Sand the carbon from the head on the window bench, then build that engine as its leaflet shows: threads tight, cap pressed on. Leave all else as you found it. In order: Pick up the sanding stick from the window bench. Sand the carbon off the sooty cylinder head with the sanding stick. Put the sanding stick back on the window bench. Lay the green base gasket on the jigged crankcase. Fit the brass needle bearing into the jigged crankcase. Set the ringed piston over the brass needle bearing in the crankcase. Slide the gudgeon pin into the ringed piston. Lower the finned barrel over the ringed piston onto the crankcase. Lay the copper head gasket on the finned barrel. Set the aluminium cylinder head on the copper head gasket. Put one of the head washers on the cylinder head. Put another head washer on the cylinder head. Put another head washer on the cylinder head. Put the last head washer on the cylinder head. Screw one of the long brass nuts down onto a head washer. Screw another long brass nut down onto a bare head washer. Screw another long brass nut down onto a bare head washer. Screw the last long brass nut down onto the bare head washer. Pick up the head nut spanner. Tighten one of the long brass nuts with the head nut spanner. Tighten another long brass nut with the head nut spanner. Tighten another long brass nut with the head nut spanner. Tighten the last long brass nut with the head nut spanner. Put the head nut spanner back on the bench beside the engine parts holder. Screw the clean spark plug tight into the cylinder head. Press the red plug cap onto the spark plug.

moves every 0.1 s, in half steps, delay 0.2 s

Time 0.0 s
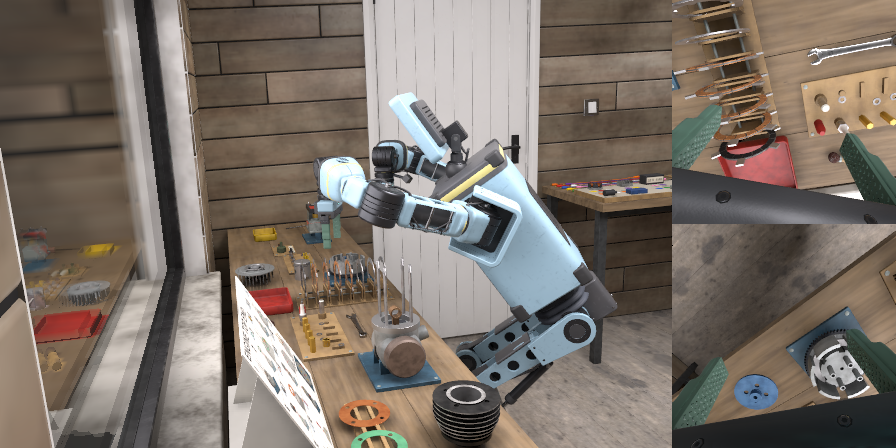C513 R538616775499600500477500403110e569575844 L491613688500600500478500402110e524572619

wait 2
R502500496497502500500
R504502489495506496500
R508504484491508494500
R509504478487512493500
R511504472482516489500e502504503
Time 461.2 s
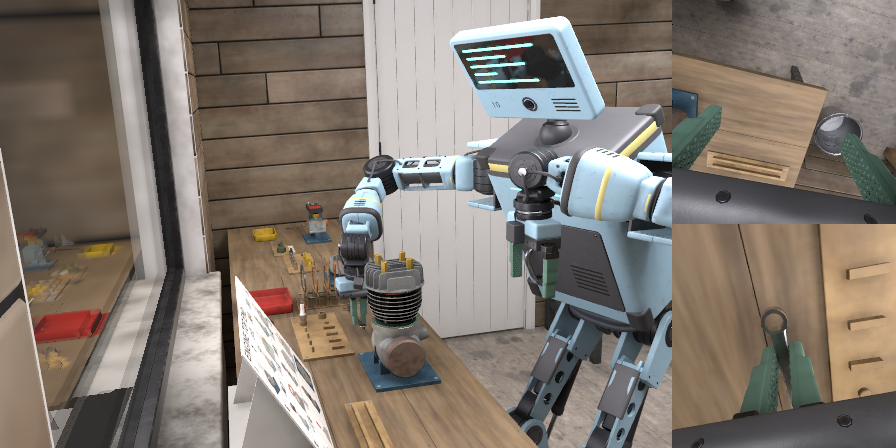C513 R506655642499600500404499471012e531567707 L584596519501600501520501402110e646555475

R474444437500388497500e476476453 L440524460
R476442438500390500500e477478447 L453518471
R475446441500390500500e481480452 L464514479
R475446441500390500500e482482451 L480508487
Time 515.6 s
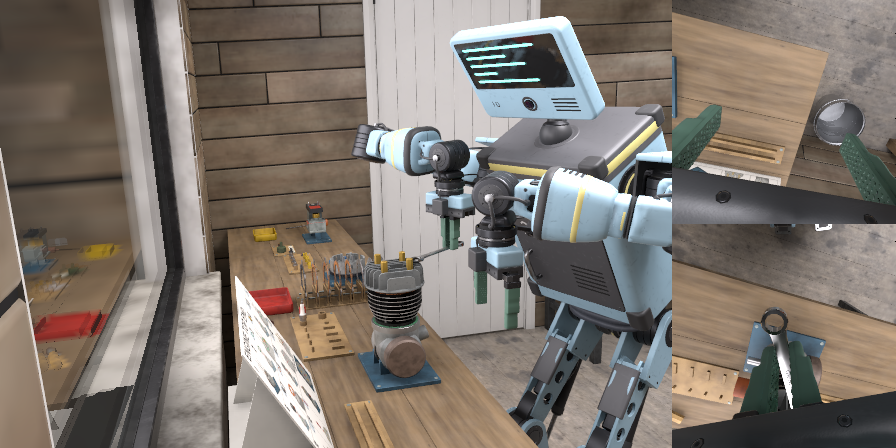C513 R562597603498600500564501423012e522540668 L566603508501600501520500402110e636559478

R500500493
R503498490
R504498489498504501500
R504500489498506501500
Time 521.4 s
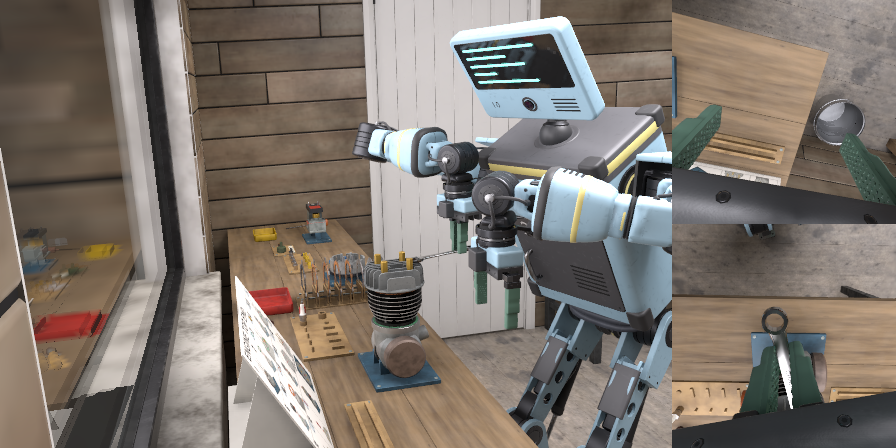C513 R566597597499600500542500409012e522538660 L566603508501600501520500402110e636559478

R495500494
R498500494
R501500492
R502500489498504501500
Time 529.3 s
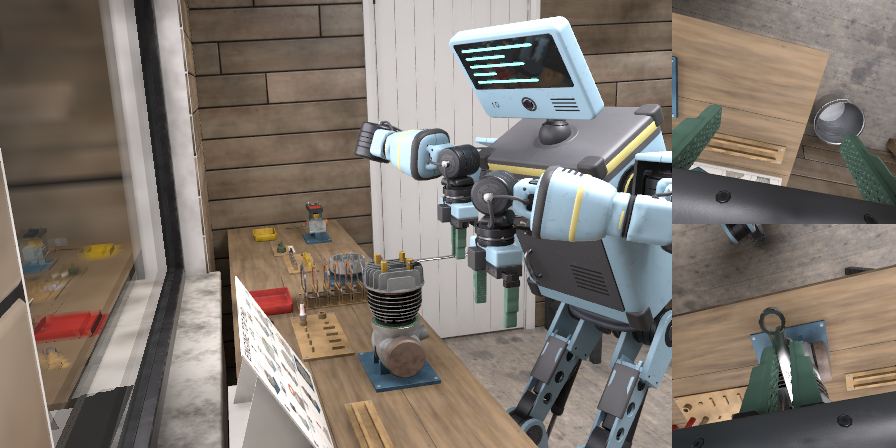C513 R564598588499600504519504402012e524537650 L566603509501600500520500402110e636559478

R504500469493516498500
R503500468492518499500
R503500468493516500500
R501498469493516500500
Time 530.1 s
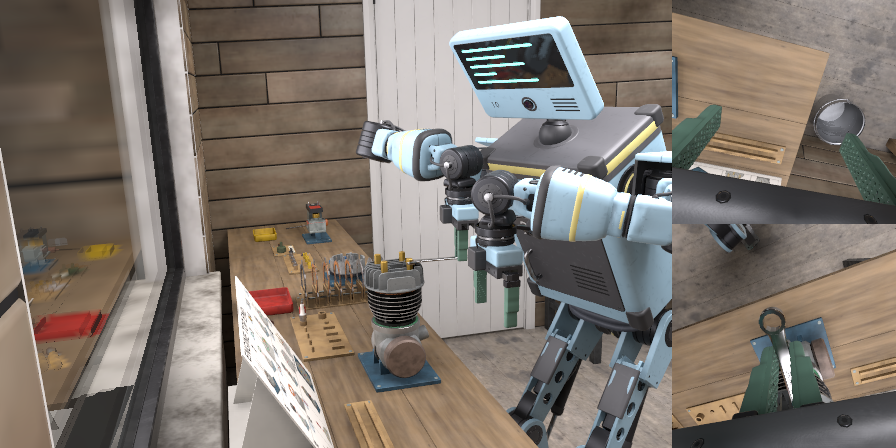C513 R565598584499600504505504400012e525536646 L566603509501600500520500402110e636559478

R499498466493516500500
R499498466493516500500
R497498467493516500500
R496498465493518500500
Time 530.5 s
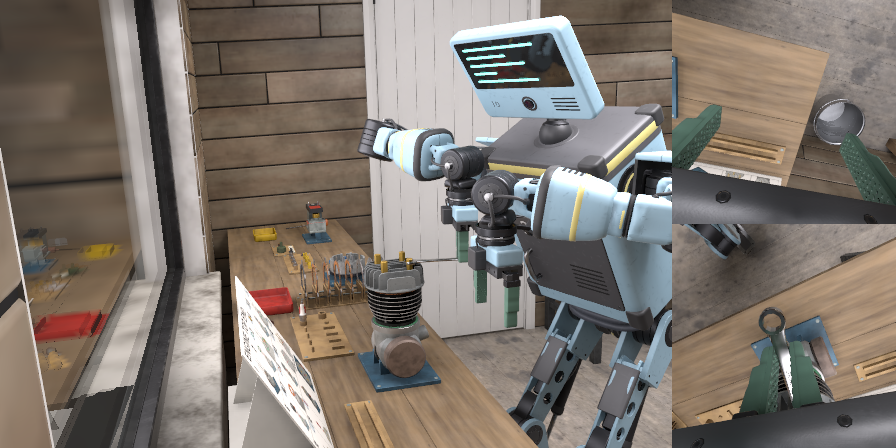C513 R565598582499600504497504400012e526535644 L566603509501600500520500402110e636559478

R496498465492518499500
R496500465492516499500
R495500466493516500500
R493500465493518500500
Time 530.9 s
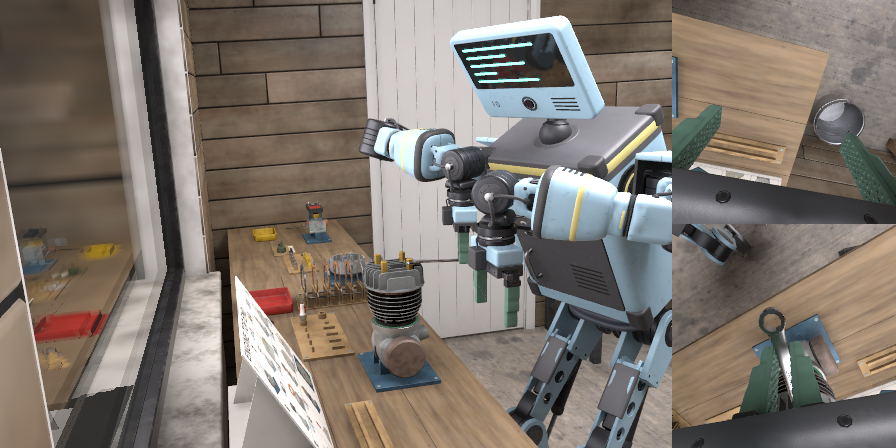C513 R565598579499600504488504401012e526535642 L566603509501600500520500402110e636559478

R493498465491518502500
R493498465491518502500
R492498463491518502500
R491498459491518502500
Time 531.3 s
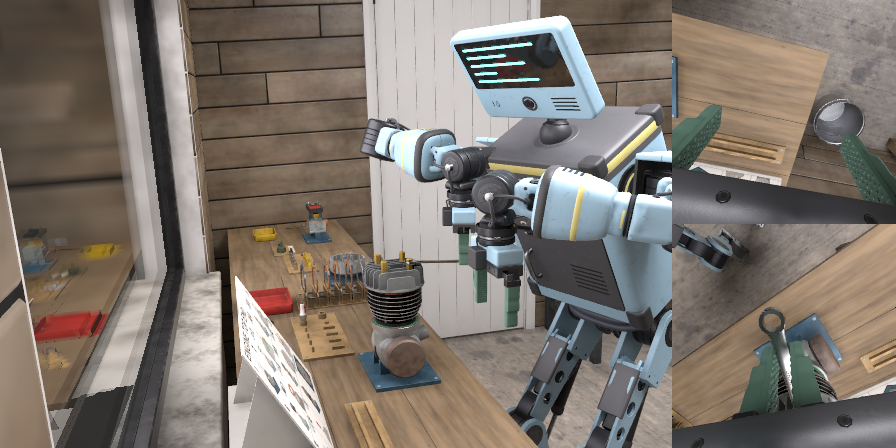C513 R565598577500600504481504402013e527535640 L567603509501600500520500402110e636559478

R500500493500496500500
hold
hold
hold
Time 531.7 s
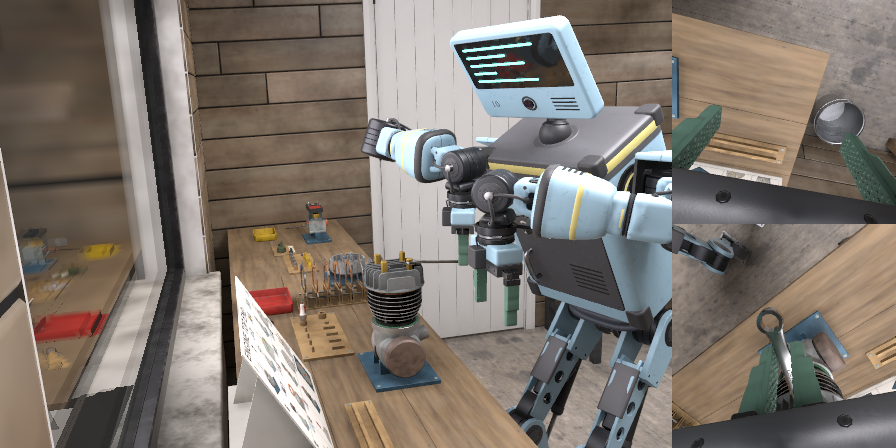C513 R565598577500600506479506402013e527535639 L567603509501600500520500402110e636559478

hold
hold
R499500496493498500500
R500500500490490500500
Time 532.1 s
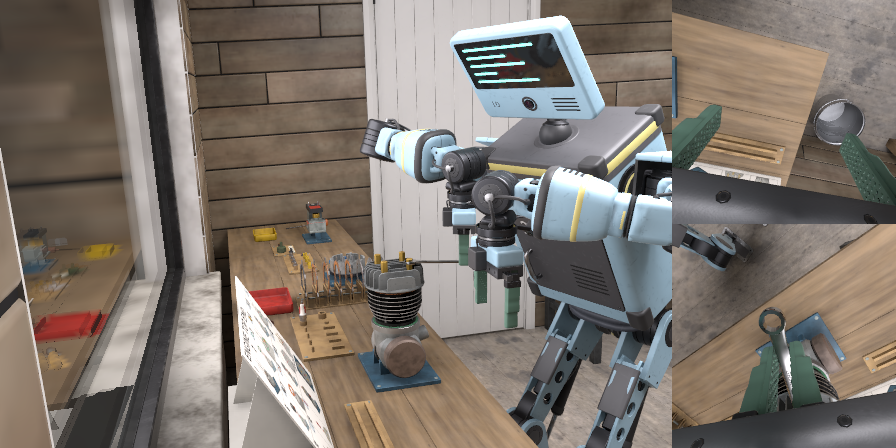C513 R565598577500600507481507402012e527535639 L566603508501600500520500402110e636559478

R499498506490484500500
R499498508493482500500
R499498506
R498500501498494501500
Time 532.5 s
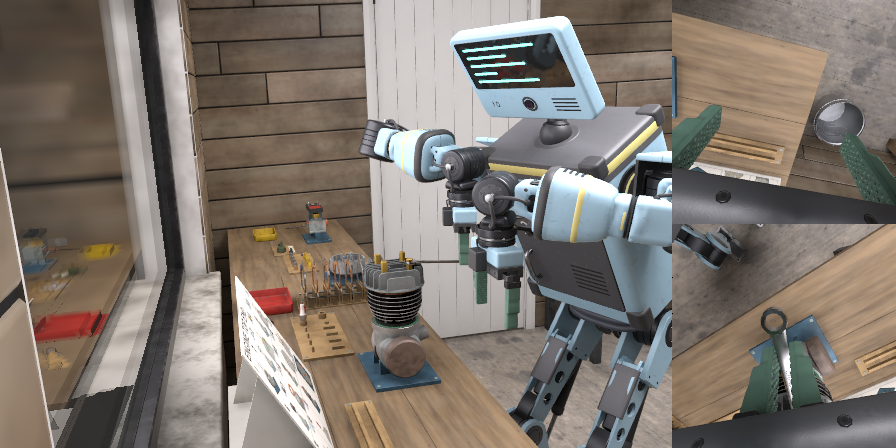C513 R565598578499600502488502401012e526536642 L566603508501600501520500402110e636559478

hold
hold
R516498501
R531496504
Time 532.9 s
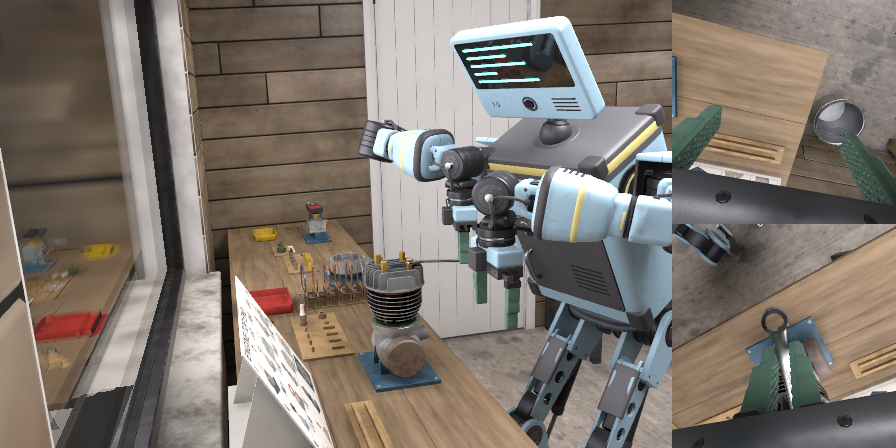C513 R565598579499600500492500400012e526536644 L566603508501600501520500402110e636559478

R531482504500496500500
R520468510500498500500
R500468540500512500500
R483478573500524500500e491482577
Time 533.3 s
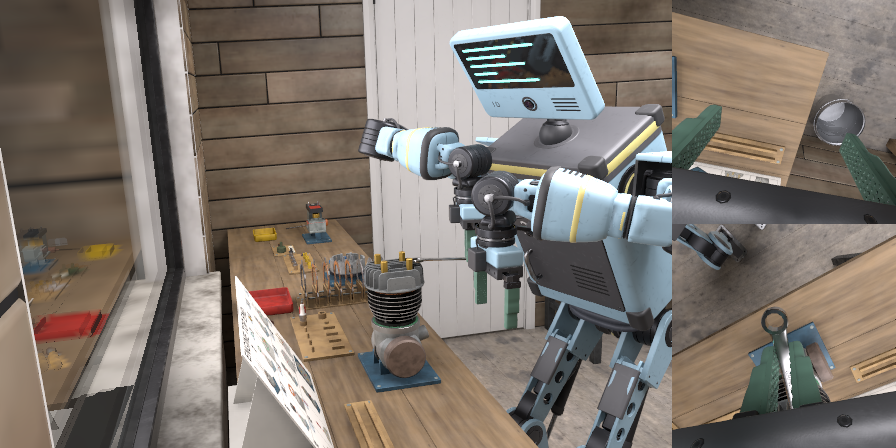C513 R570596579499600500493500400012e527534642 L566603508501600501520500402110e636559478

R462502595500534500500e486498607
R445528602500540500500e487520621
R433550594500542500500e489538624
R426560584500542500500
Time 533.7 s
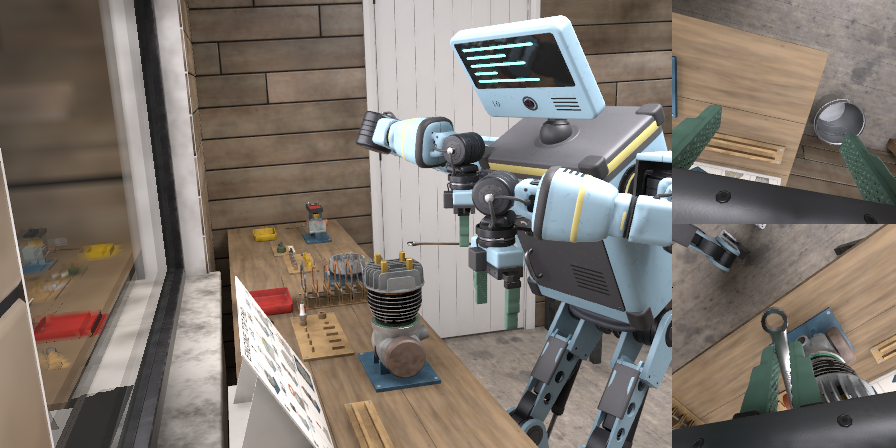C513 R567592593499600499477499403012e525532658 L566603508501600501520500402110e636558478

R421568575503542500500
R422574569503542500500
R420578563501542502500
R419580562500540503500e522548579
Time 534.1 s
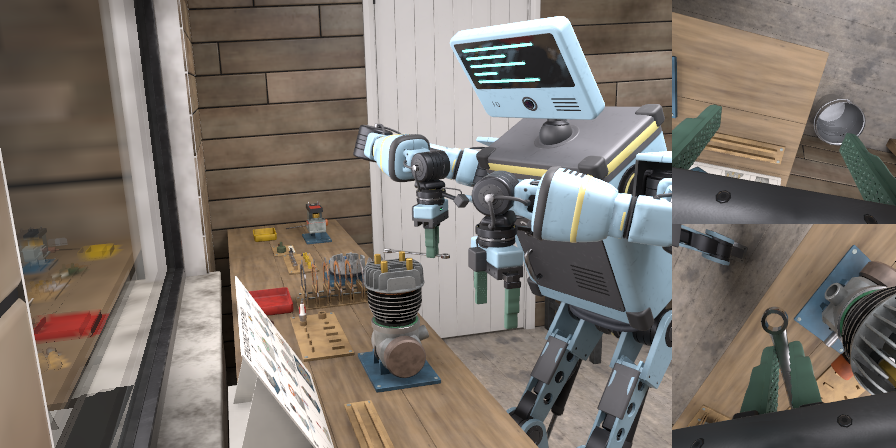C513 R551605612500600499447499415012e524543684 L566603508501600501520500402110e636559478

R419582559501540502500
R420586556501542502500
R420588553501542502500
R423588554500540503500
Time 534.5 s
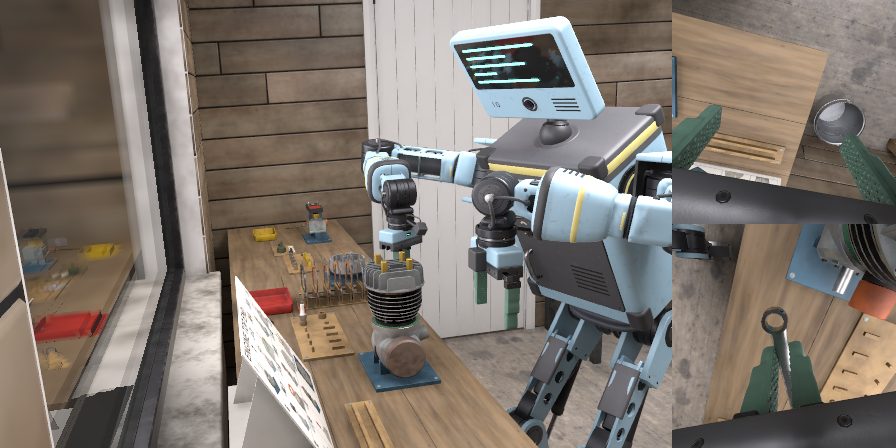C513 R533623626500600500423499436012e528554702 L566603508501600501520500402110e636559478

R427590553500540503500e512528519
R432588549500540500500e506520511
R442584542500534500500
R457578533500526503500
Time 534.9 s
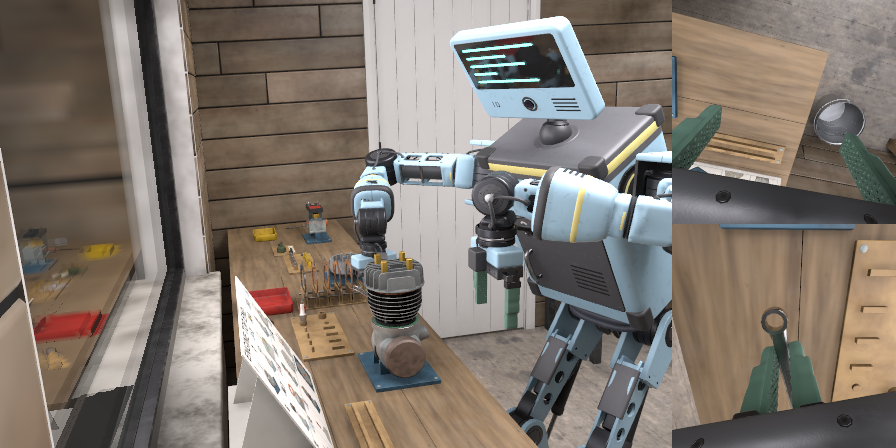C513 R516642637499600500407499463012e532562709 L566603508501600501520500402110e636559478

R478564517500514503500
R494550505
R499526498
R499508498
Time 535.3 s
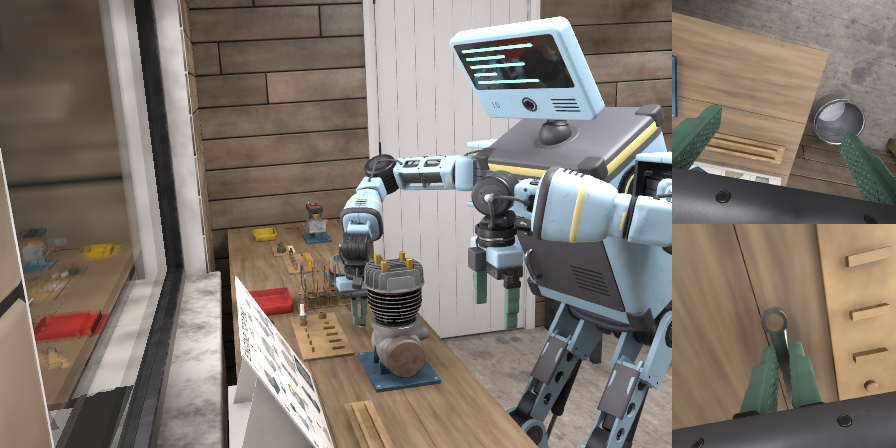C513 R507659645499600499402499482012e531568708 L566603508501600501520500402110e636559478

hold
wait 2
R502502499
R502506499502500499500
R501508502
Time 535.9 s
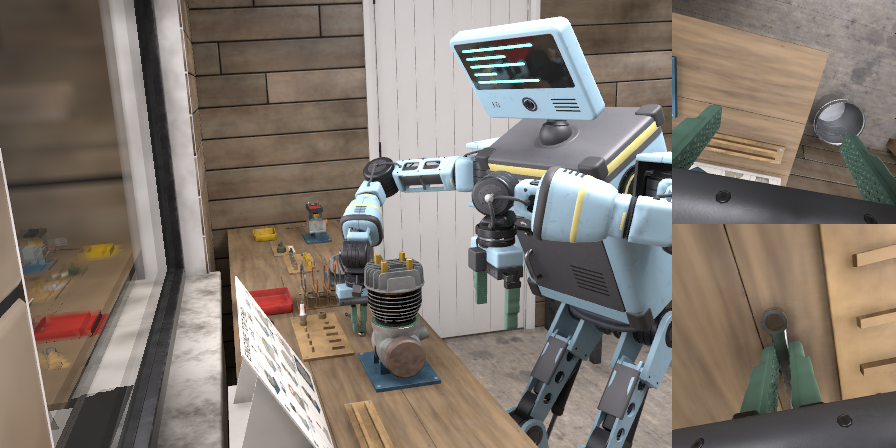C513 R507663645499600499402499482012e531569707 L566603508501600501520500402110e636559478

R500498500500500500500
hold
hold
R500500500
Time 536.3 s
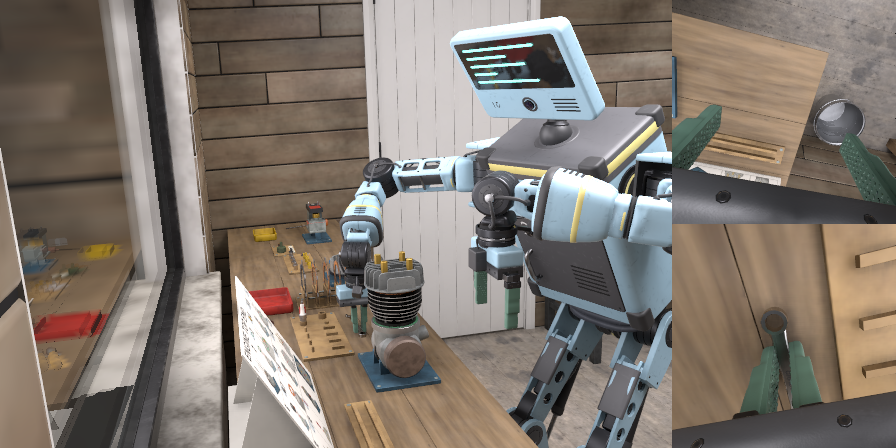C513 R507664645499600499402499482012e531569707 L566603508501600501520500402110e636559478

hold
hold
hold
R501500502500500500515
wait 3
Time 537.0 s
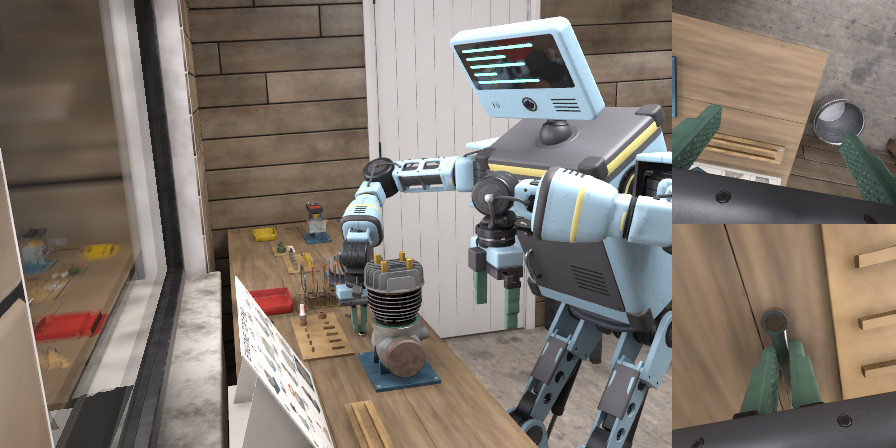C513 R507663645499600499402499482013e531569707 L566603508501600501520500402110e636559478

R497494500
R497474500
R494452502500492500500
R477450510503462500500
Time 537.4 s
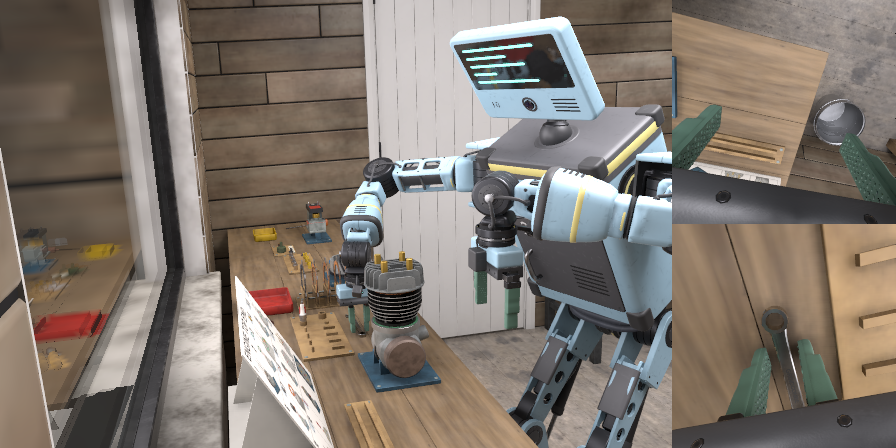C513 R507663645499600499402499482027e531569707 L566603508501600501520500402110e636559478

R457458516503434500500
R446464518502420499500e500486500
R443466521502414499500e498484497
R443468521502412499500e498486497
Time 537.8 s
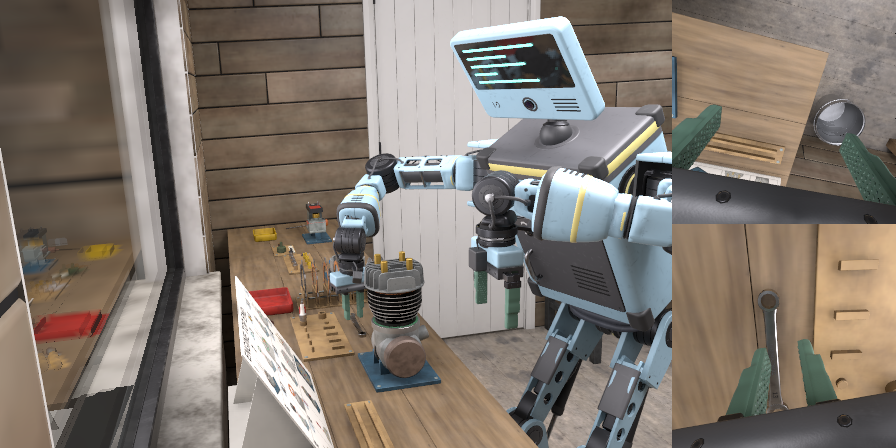C513 R502653646499600500410499457027e532566710 L566603508501600501520500402110e636559478

R444470522502412499500e496490495
R441466522502410499500
R441466522502408499500
R440466520502406499500
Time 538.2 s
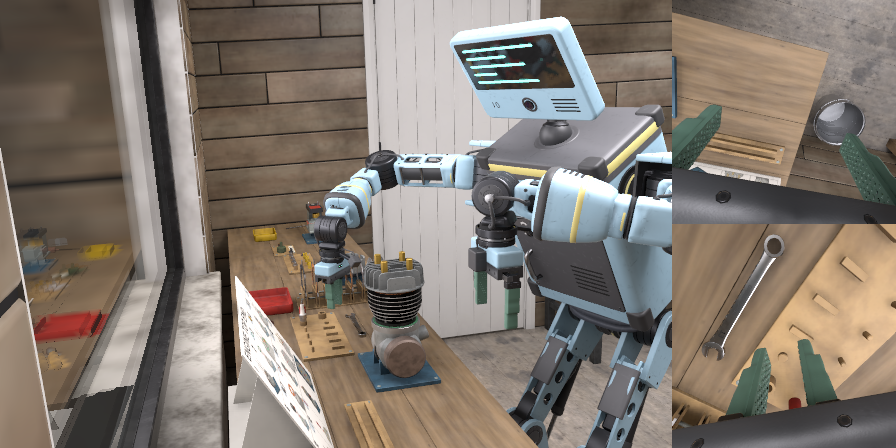C513 R489646651499600500455500411027e532563709 L566603508501600501520500402110e636559478

R441468522502408499500
R445468520502410499500e487492480
R446470518502416499500e487490477
R461492515500440500500e492496483
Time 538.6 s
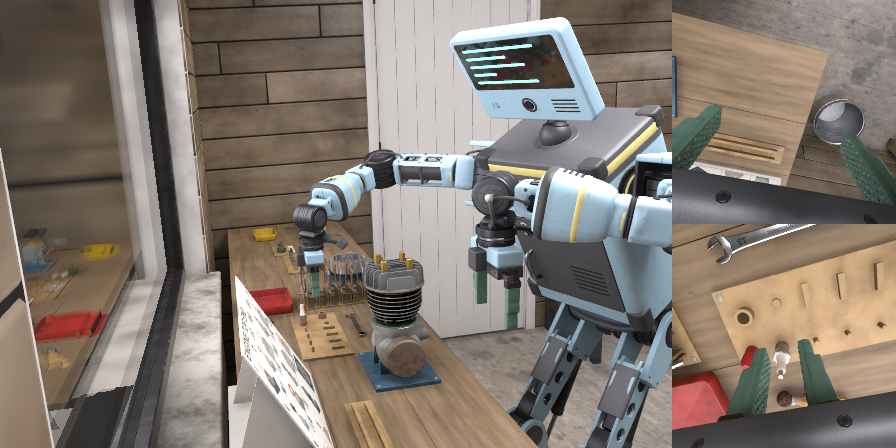C513 R476638656499600501523501403027e530563707 L566603508501600501520500402110e636559478

R482522506500468500500
R495530504
hold
hold
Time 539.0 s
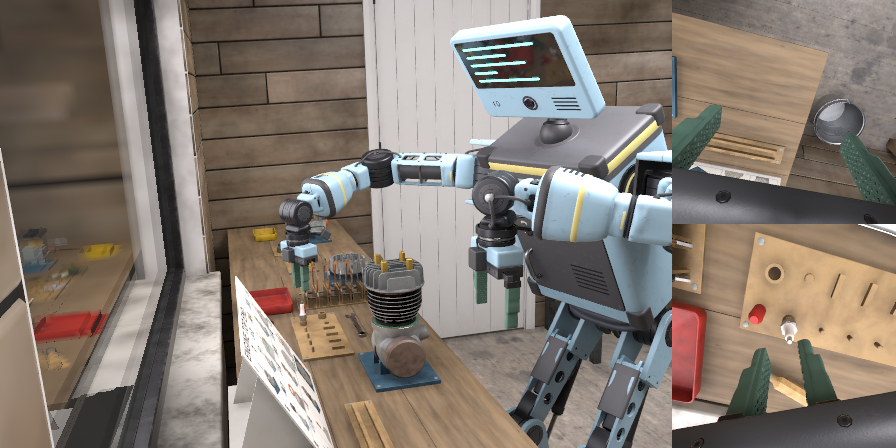C513 R468637659500600501564501423027e528562702 L566603508501600501520500402110e636558478

hold
R500516493500500500497
R497534487499498498500
R499538488
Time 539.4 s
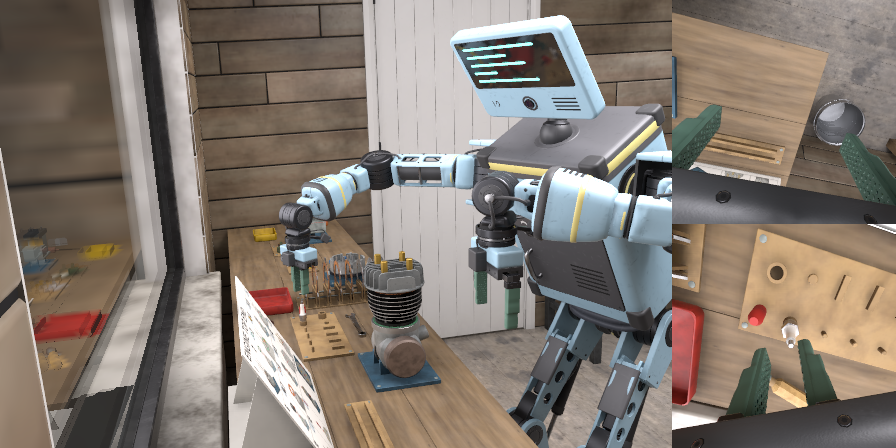C513 R468638659499600501564501423027e528562702 L566603508501600501520500402110e636559478

R499534496
R500530500
R500526500
R500518500
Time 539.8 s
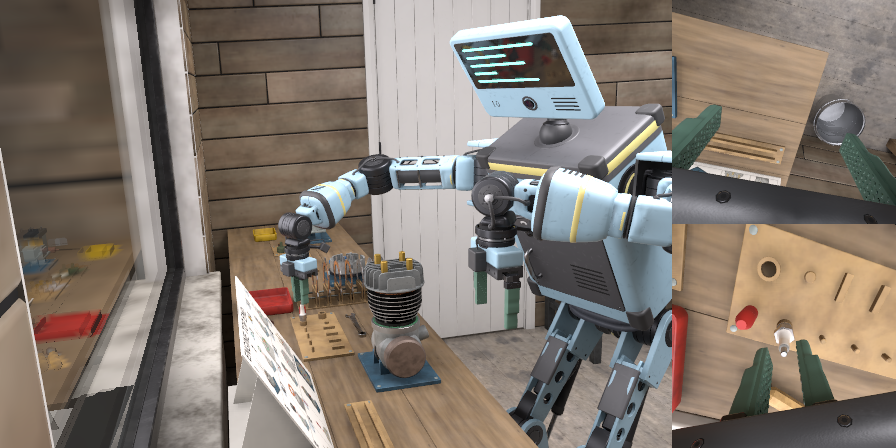C513 R467645657500600500565500424024e526566699 L566603508501600501520500402110e636558478

R500506500
hold
R500500500500500500476
R500500500
